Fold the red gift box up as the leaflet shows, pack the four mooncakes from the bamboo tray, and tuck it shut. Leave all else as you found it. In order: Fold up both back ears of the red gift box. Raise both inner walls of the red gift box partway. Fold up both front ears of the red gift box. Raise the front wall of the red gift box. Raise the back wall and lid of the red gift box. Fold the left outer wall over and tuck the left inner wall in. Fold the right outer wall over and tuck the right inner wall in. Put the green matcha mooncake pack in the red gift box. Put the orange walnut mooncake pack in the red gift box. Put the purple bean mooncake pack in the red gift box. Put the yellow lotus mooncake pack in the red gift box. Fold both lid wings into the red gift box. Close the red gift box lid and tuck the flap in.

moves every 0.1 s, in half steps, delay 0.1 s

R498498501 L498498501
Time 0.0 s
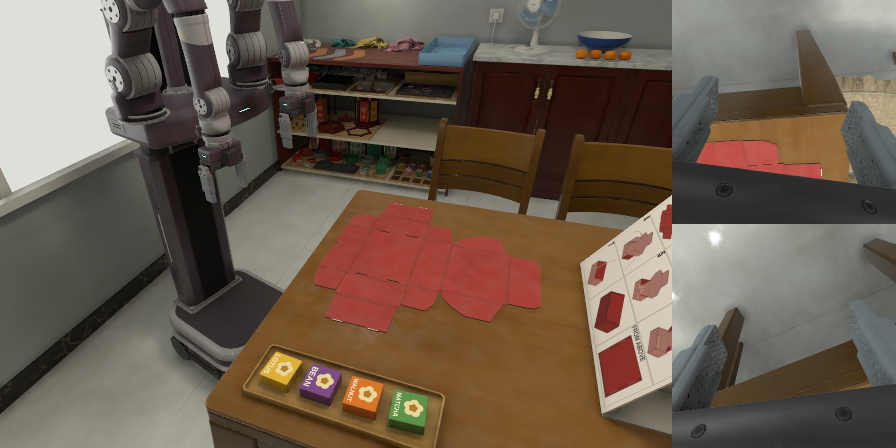C532 R431628495500600500560500580094e417503503 L476613544501600500560500580094e456494570

B503498502
B510494507
B520487513
B530481519
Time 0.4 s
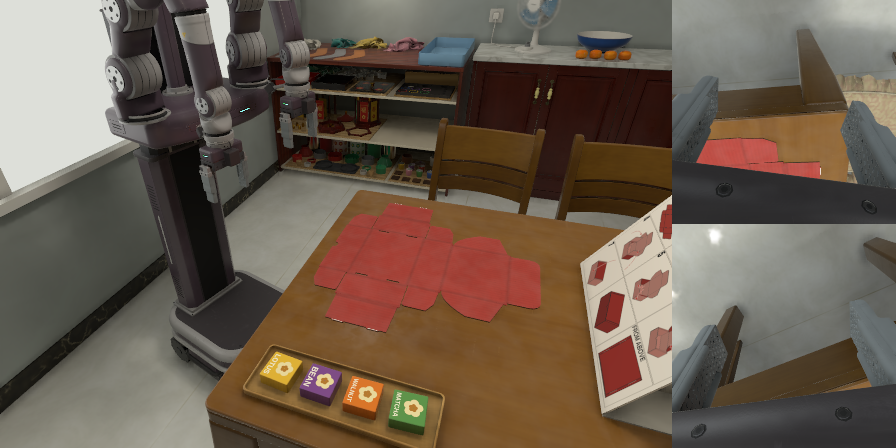C532 R434628492501600499559500581094e420503499 L477613542501600499559500581094e458494567

B539476525
B546472529
B552469533
B555467535
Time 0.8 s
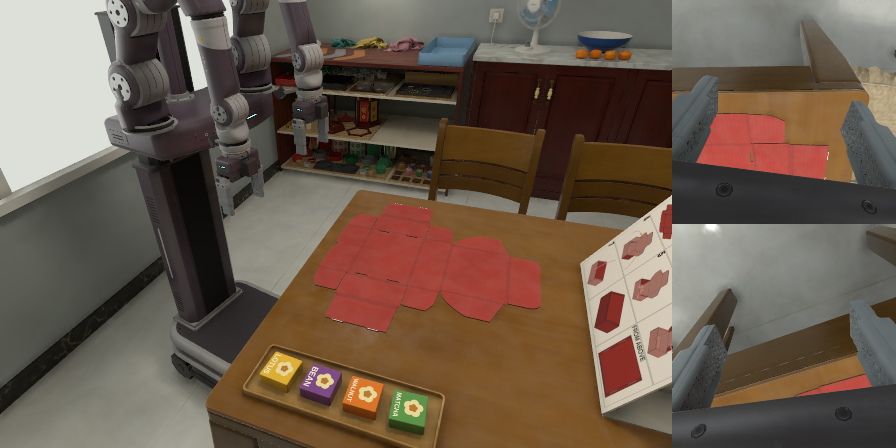C532 R450628474501600500552500586094e435503481 L489613528501600500552500586094e466494551

B556466536
B555467535
B552469533
B547472530
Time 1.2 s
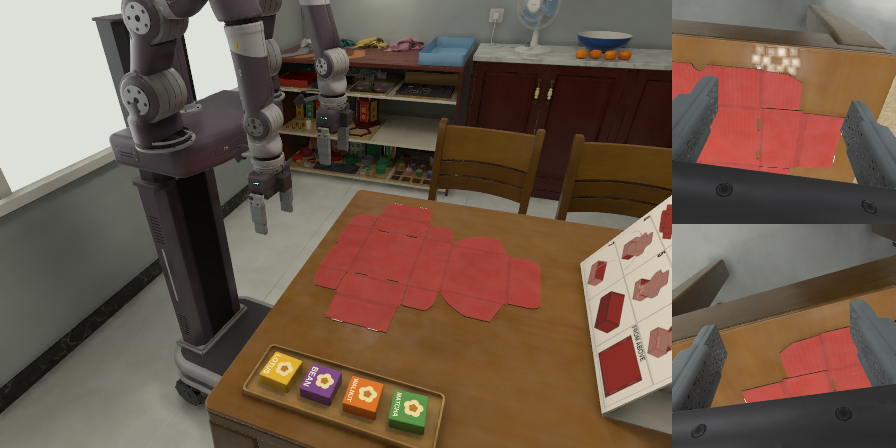C532 R471629454500600500543500590094e455503460 L504613512500600500543499590094e479494534

B541475527
B532480521
B523486515
B513492509
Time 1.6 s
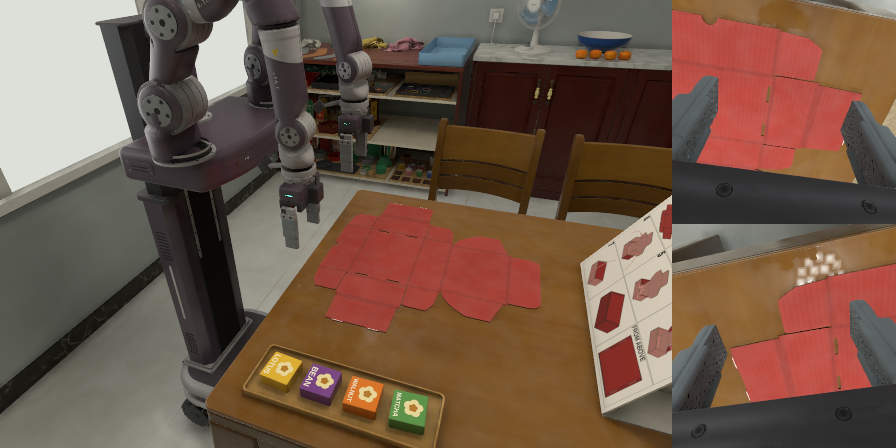C532 R484629445500600500537500593094e467503450 L513613504500600500537499593094e486494526

hold
hold
hold
hold
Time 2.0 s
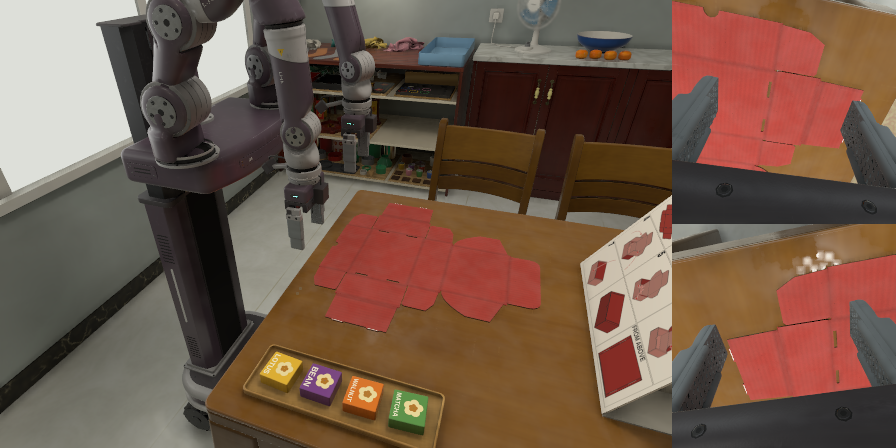C532 R485628444501600500536500593094e470503448 L514613504501600500536500593094e488494523

hold
hold
hold
hold
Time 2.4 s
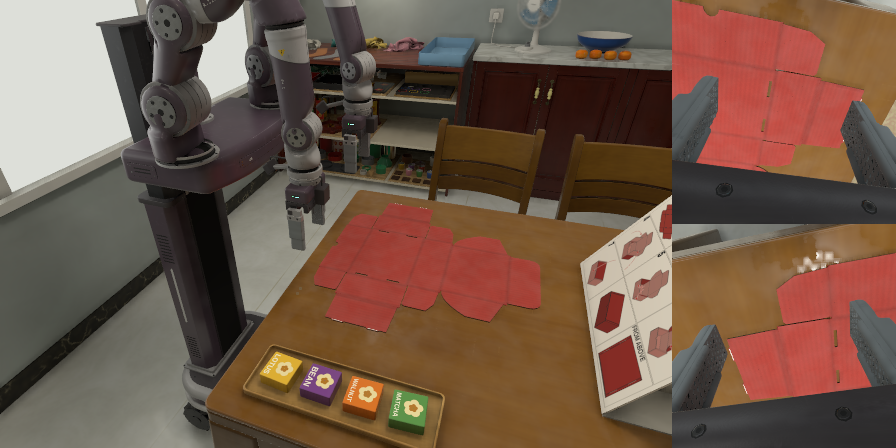C532 R486628444500600500536500593094e470503448 L515613504500600500536500593094e488494523

R517504489500502500491 L519510503500498500491
R540510475500502500475 L545522504500496500475
R560516463500502500500 L568534503500496500500
R571520456500502500484 L581542504500496500484
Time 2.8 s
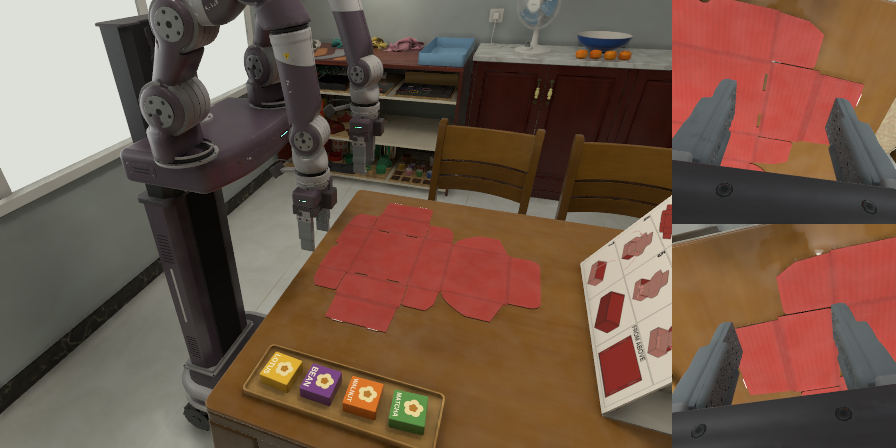C532 R491630440500600500537500593069e472505446 L521616504500600500534500594069e493497522

R575520455 L586544504
R576518454499502498484 L584542505499498498485
R574518453 L585542507
R574520453499500498485 L587542506499500498484
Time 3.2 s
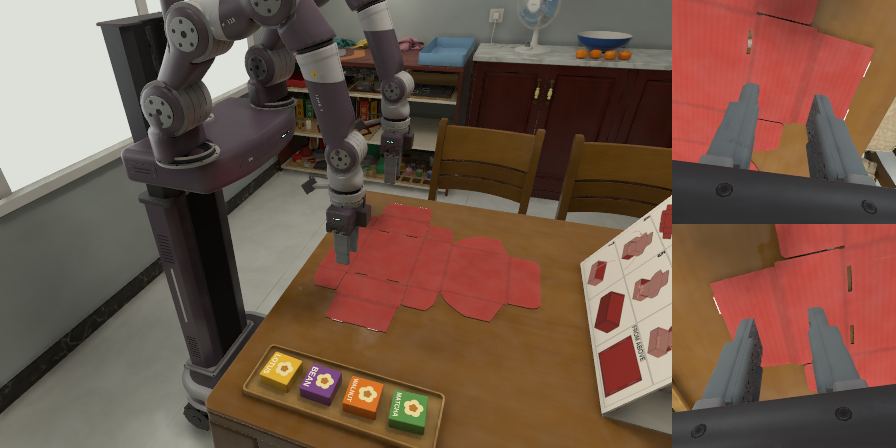C532 R510635429500600500539500592037e481515439 L542627505499600500532500595038e510510521

R576520454 L586544504499502498500
R576520452500498500486 L588544504499504498486
R576520452 L586544504
R573524458499496498494 L583546503499504498494
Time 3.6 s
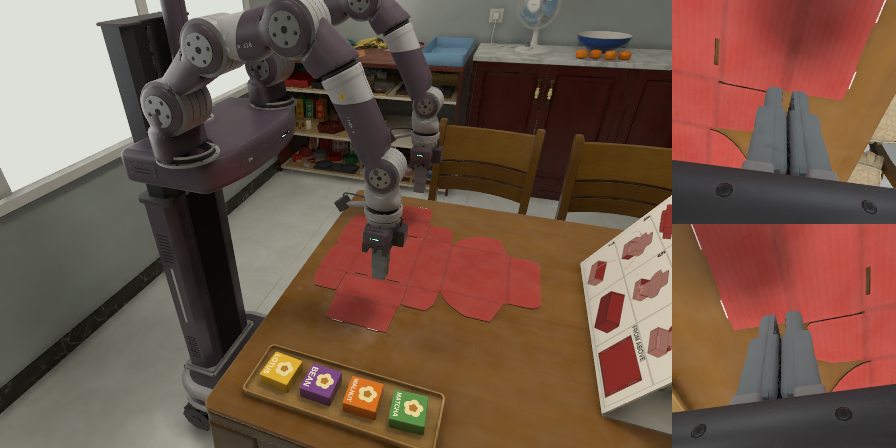C532 R524639420499600501538499593006e486523435 L558636506499600500534500594006e519521521

R564542472 L567558495
R553558487 L550568484501504497500
R537558500 L529564480
R522546506 L512552482
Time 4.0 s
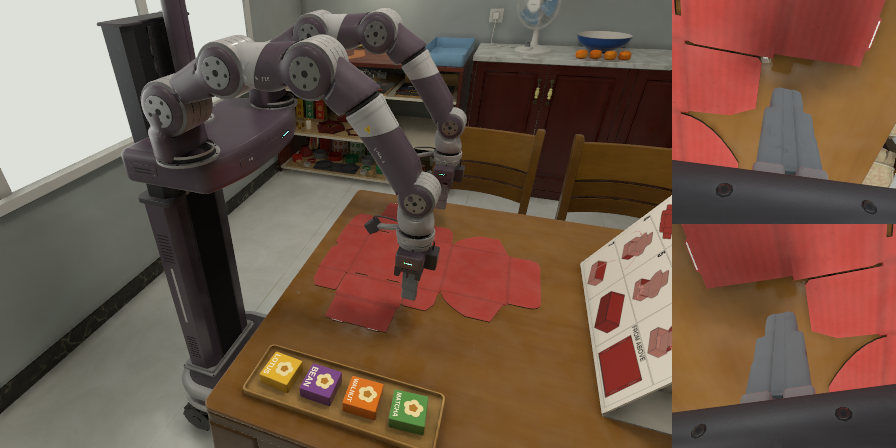C532 R538649415499600501536500593000e493538432 L572649504499600501536500593000e528538521

R509524507 L502528488
R500508504
hold
hold
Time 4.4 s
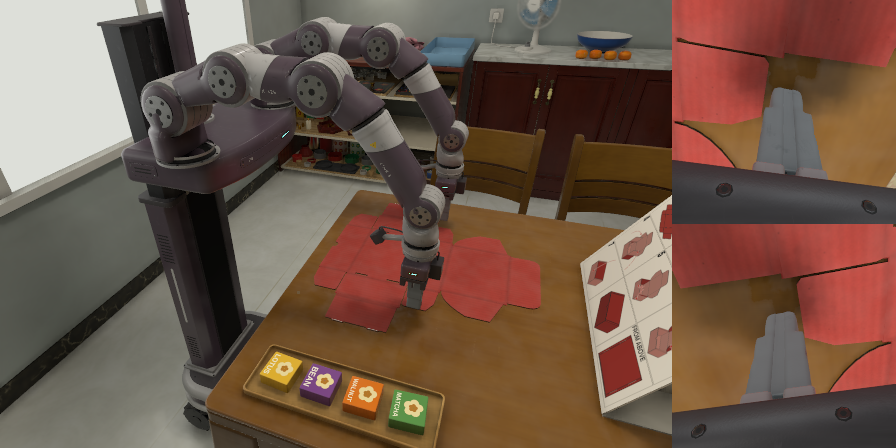C532 R540654415500600500536500593000e495545432 L573654502500600501536500593000e529546519

hold
hold
R498496501
L498496501
hold
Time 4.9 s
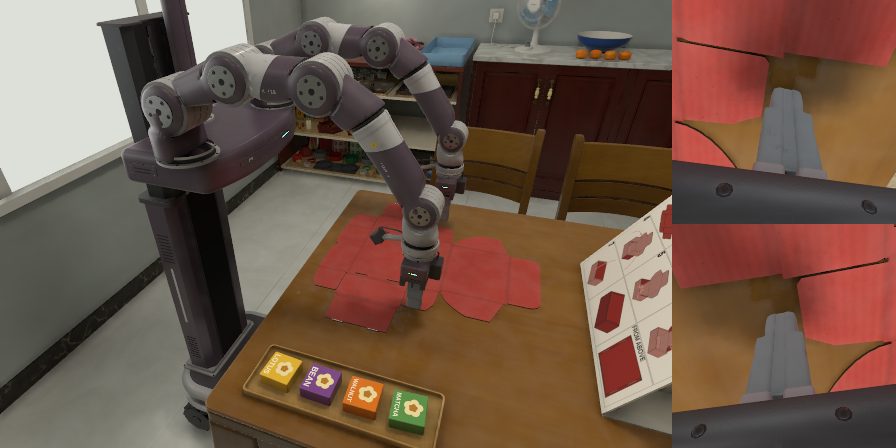C532 R540654415500600500536500593000e495545432 L573654502500600500536500593000e529546519

hold
hold
R496516501498500501500 L496516501
R494534502 L496532500497498499500
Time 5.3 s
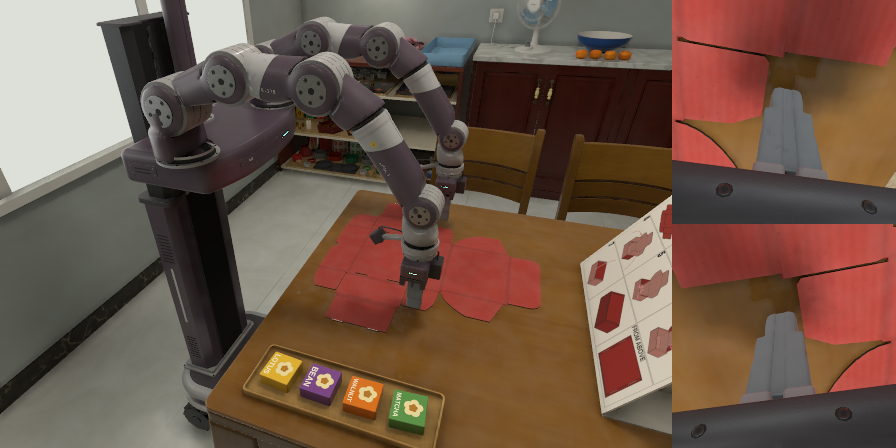C532 R540654415500600500536500593000e495545432 L573654502500600500536500593000e529545519

R497534503 L497532499
R499522503 L497520499
R499508503 L497508499500500500500
R497506503
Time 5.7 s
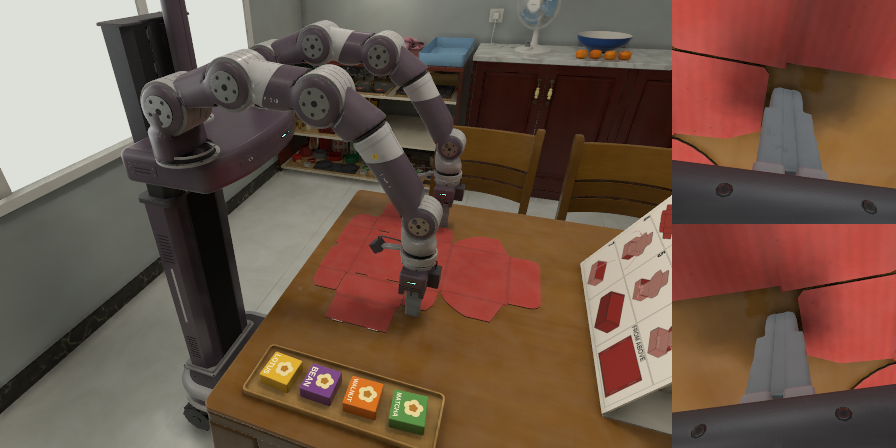C532 R539660416500600499536501593000e496550432 L573660502500600499536500593000e530550518

hold
hold
R499504507 L493504494
R501502513 L492502490
R501500513 L494500490
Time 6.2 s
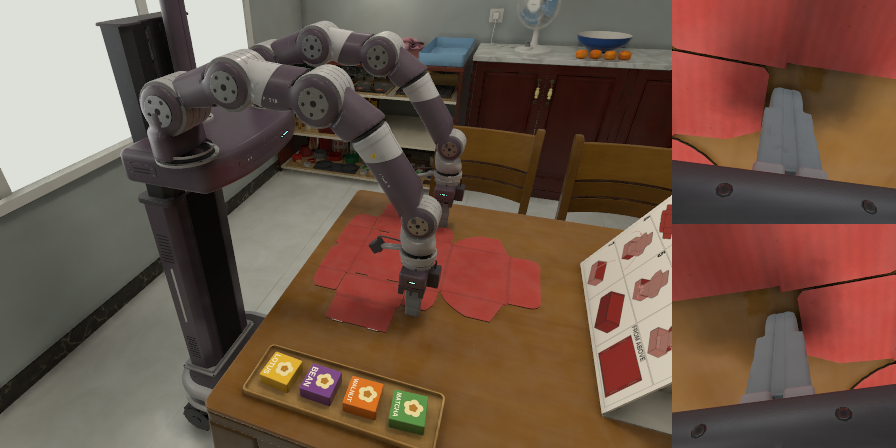C532 R539660416500600499536501593000e496551432 L573660502500600500536500593000e529550518

R501496508 L494496491
R500484506 L495484493
R502470510 L494470491
R503458518 L490458487
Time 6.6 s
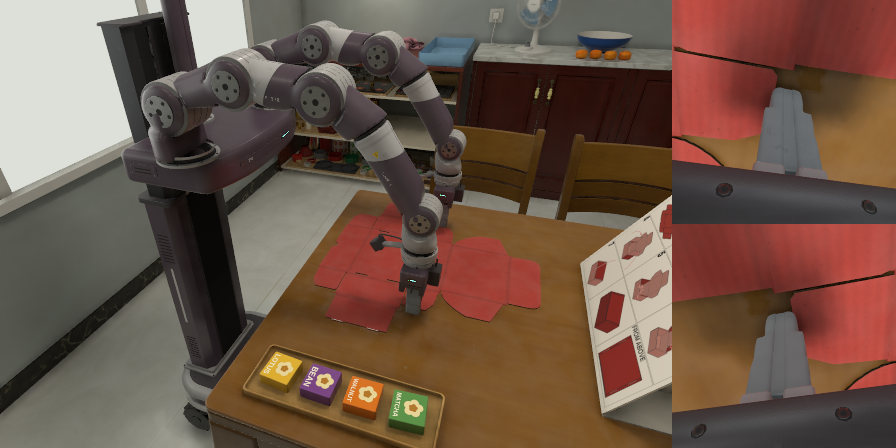C532 R540659417500600499536501593000e496549433 L572659501500600500536500593000e529549517

R504456520 L490456485
R496480501 L498480501
R489510478 L507510523
R491530478 L509530522
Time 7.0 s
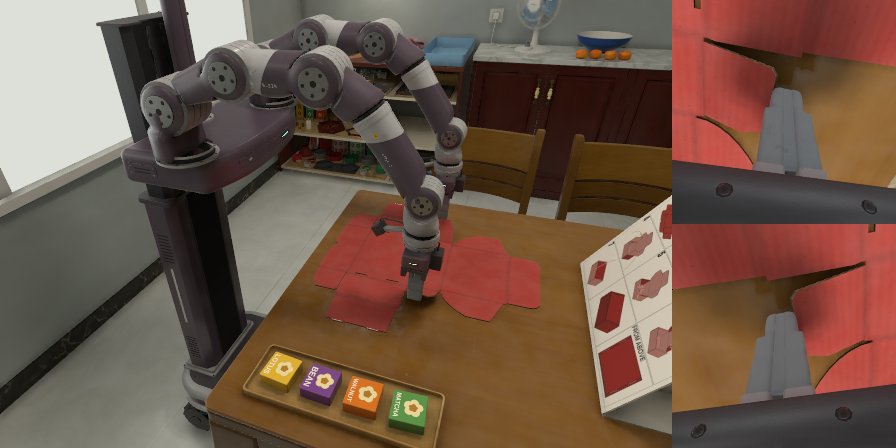C532 R540653418500600499536501593000e495545433 L572652500500600500536500593000e528545518

R495536493 L503536507
R500524504 L496524495
R503508512 L491506489
L490486487
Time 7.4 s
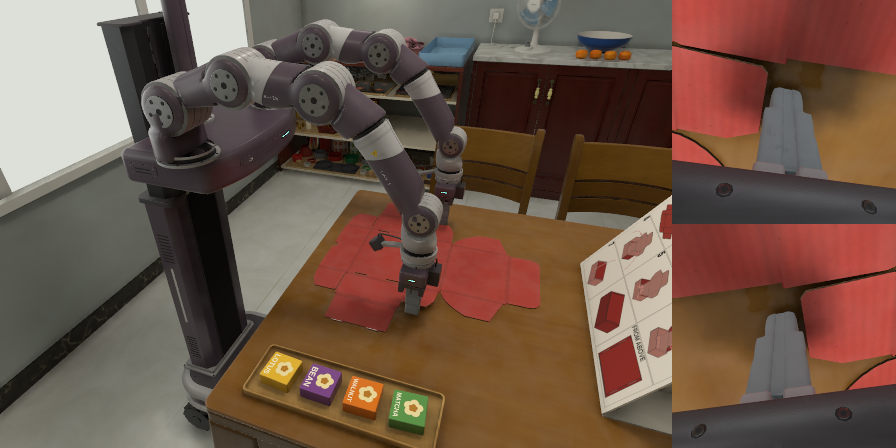C532 R539659416499600500536500593000e496549432 L573658502500600500536501593000e529549518

R500498504 L492470486
R499498503 L492460480
L488458475
L484462465
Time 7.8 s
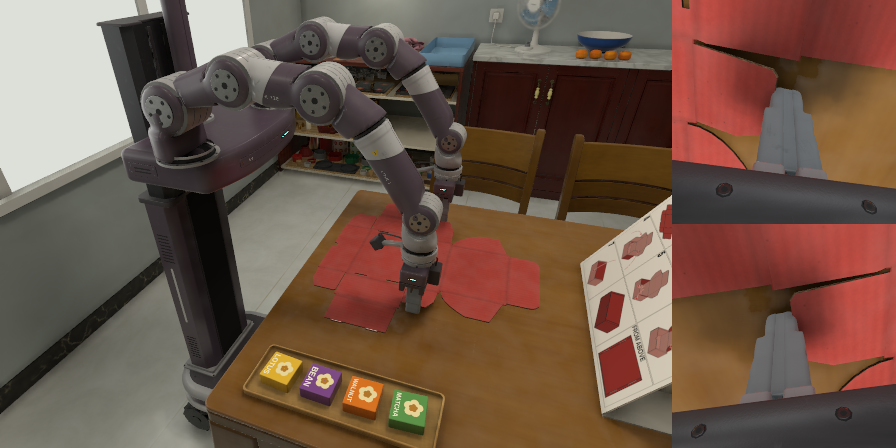C532 R540659417500600499536501593000e496549433 L571652498500600500536500593000e527543516

L480468456
L476480447
L475494443
L478506444
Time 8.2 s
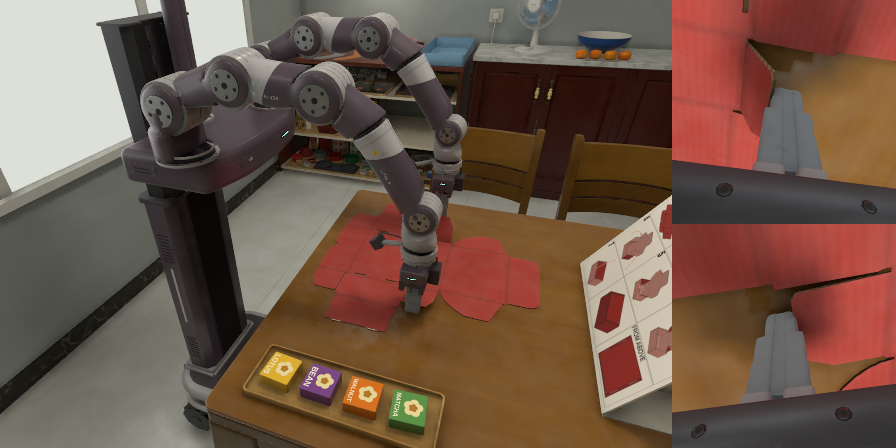C532 R540659417500600499536501593000e496549433 L568647490500600500536500593000e524540512

L477518449
L482530460
R499496503 L486540471
R500484506 L491544484
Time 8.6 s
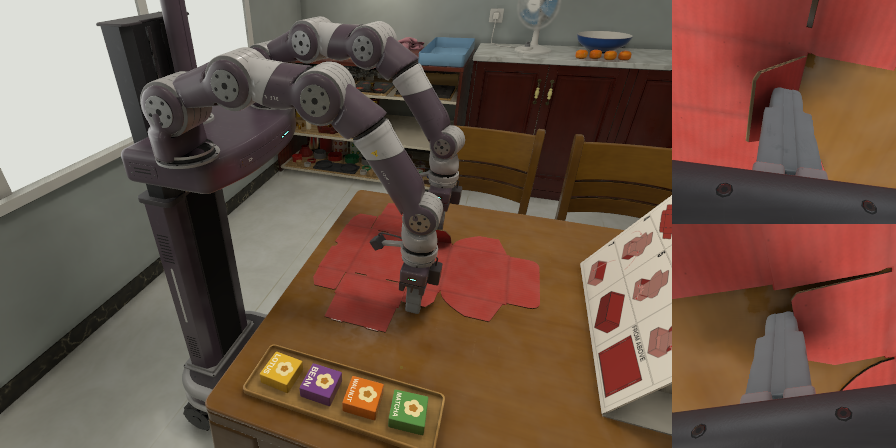C532 R540659417500600500536500593000e496549433 L564650479500600500535500593000e522544505

R503472514 L495540493
R506462521 L497522499
R507458527 L496506501
R510462537
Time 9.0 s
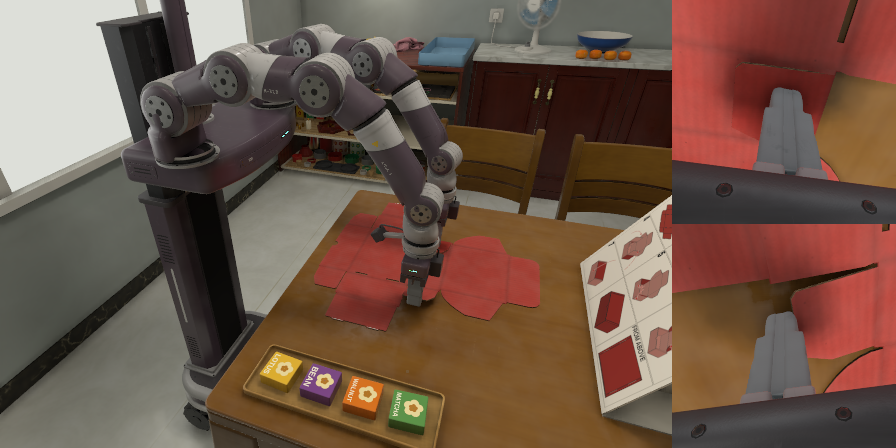C532 R541654419500600499536501593000e496545435 L563658476500600500536500593000e522551503

R516470545
R520482555
R520496561
R521506558
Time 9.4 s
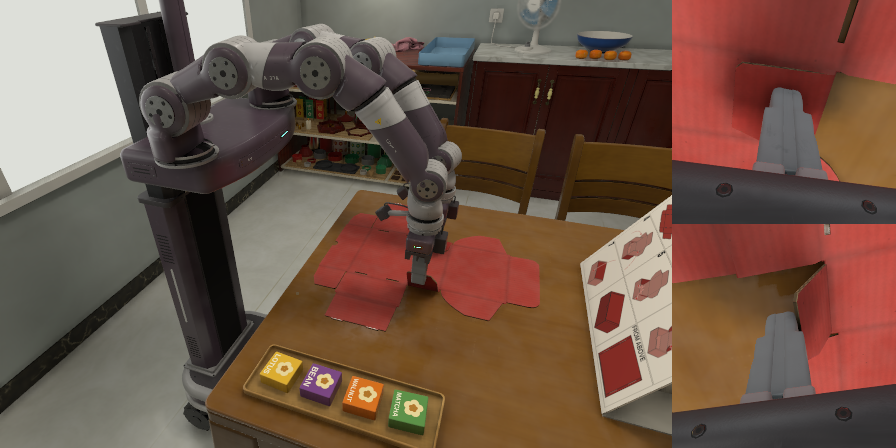C532 R544647429500600499536501593000e497540442 L563658476500600499536500593000e522551503

R519518553
R515532542
R510540530
R505544517
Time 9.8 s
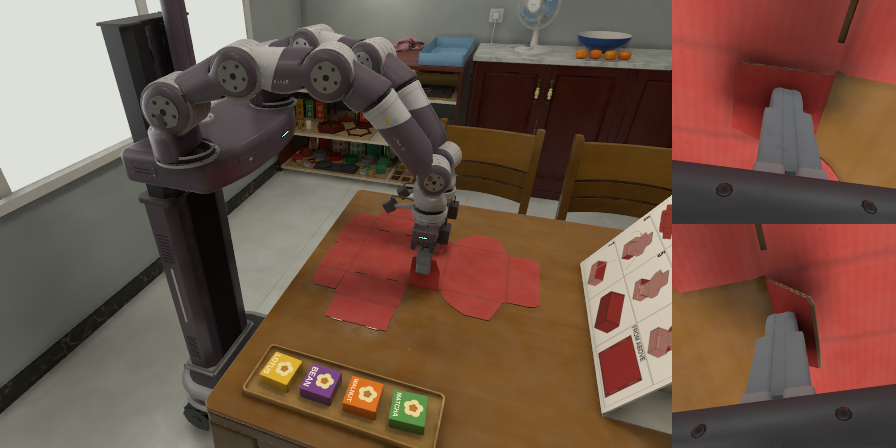C532 R548651439500600499536501593000e499545447 L563658476500600499536501593000e522551503

R502540510
R500524504
R498508501
hold
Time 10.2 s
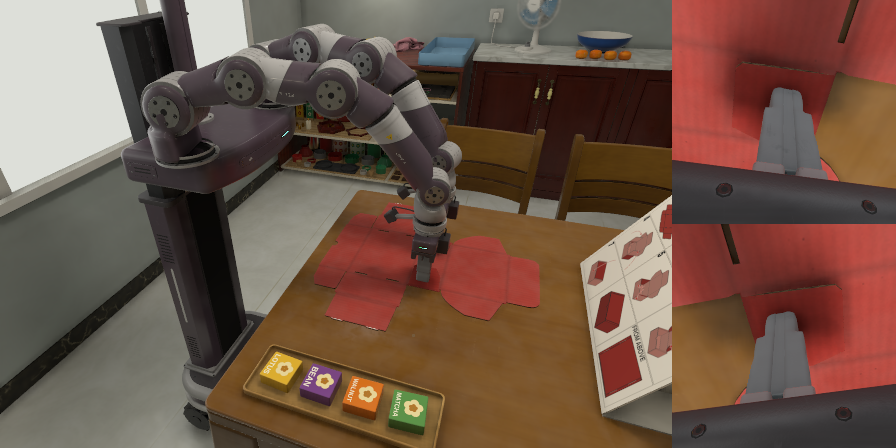C532 R549658441500600500536500593000e501552448 L563658476500600499536501593000e522551503

hold
R496474495 L500474506
R493442488 L504444516
R485424463 L513424538
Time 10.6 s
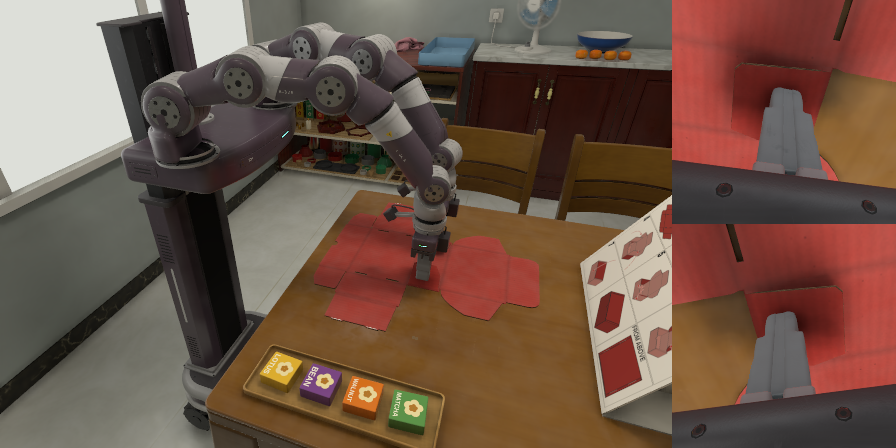C532 R549653440500600500536500593000e500546448 L564653478500600499536501593000e522546505

R469430444 L515430563
R449458432 L508458583500502500500
R431488431500498500500 L498488598
R420510435 L487510602503502501500
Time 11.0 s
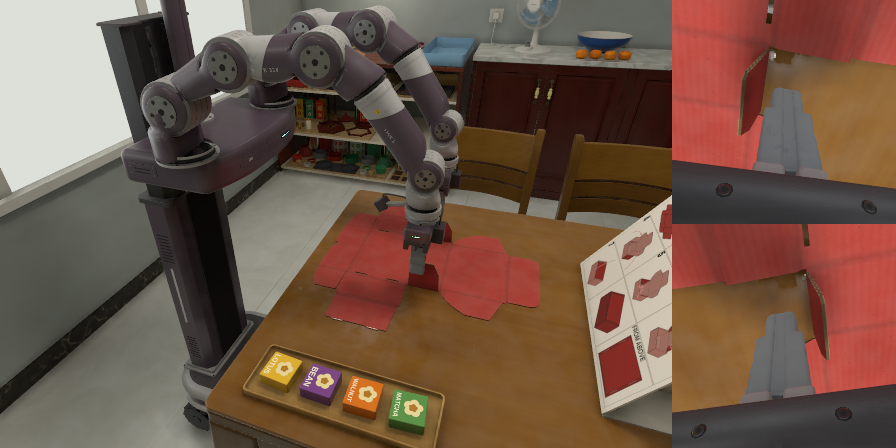C532 R541644428500600500536500593000e496536442 L565644491500600499536501593000e523536512

R417520439499498503500 L481520603
R414524442 L476526600
R414524442 L476526600
R414526442500502500500 L476526600
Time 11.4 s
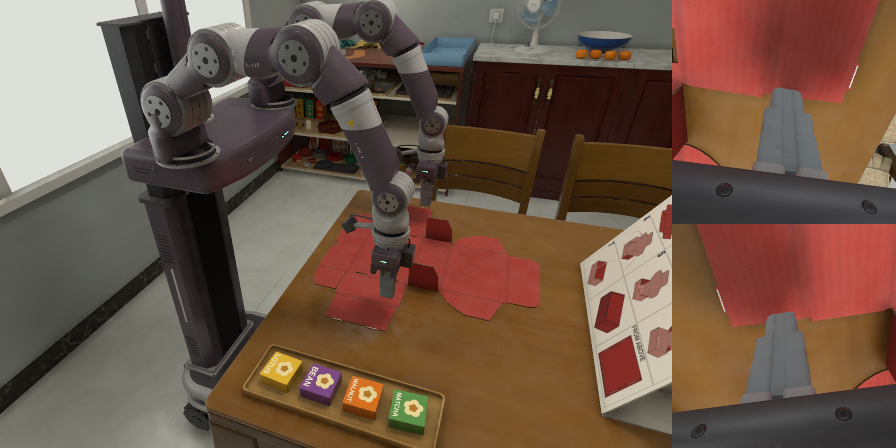C532 R521650414500600500535500594000e488533429 L561649516500600499537501593000e526532526

R420524446 L478524595502498499500
R435518457 L482518574
R458512470498502501500 L488512550502498499500
R477506486 L493506526
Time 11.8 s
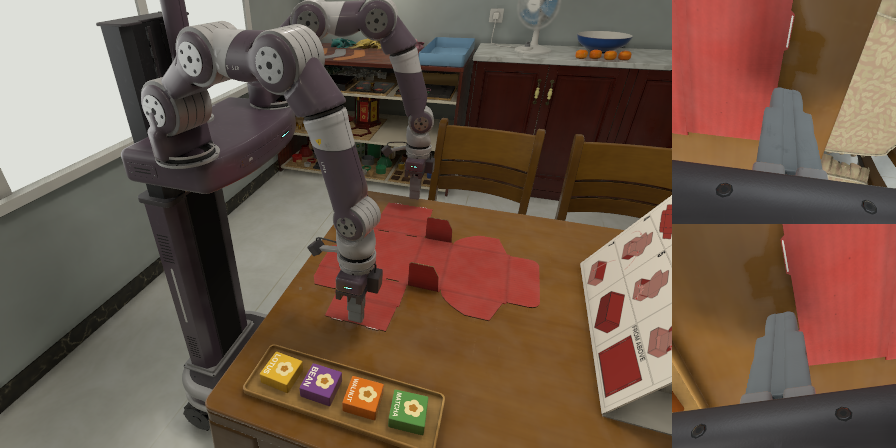C532 R508654405500600500536500593000e483533422 L557653531500600499536501593000e527533535

hold
hold
hold
R503516507 L496516500
